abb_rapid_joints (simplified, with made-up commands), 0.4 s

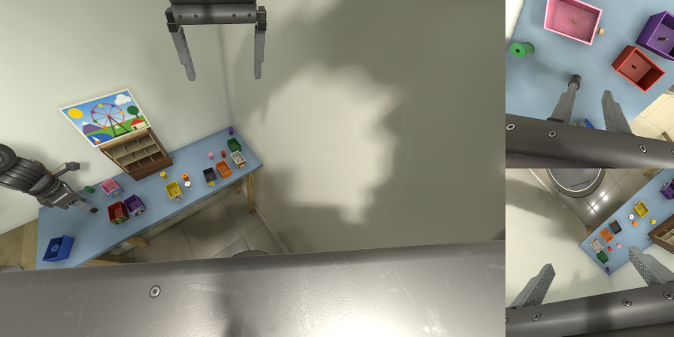R joints 157 -9 -131 89 -29 66 -158, 439 30 514, 0 0 -100, 0 100 0, 110. L joints 95 78 -120 93 -65 0 -113, 386 598 85, 0 -1 -100, -62 -79 1, 38. Torso joints 737. Base. Camera 120 -3 672, 55 -3 -84, -6 -100 0
T_ROB_R: MoveAbsJ [157.3,-9.4,-131.0,89.2,-28.5,66.2,-157.7], v10, fine, tool0;
T_ROB_R: g_MoveTo 110.0;
T_ROB_L: MoveAbsJ [95.1,78.1,-119.7,93.4,-65.4,0.0,-113.0], v10, fine, tool0;
T_ROB_L: g_MoveTo 37.9;
Set_torso [736.7];
Set_base [0.0,0.0,0.0];

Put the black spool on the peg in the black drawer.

T_ROB_L: MoveAbsJ [92.7,77.0,-119.6,86.2,-63.5,2.1,-111.4], v80, fine, tool0;
T_ROB_L: g_MoveTo 33.9;
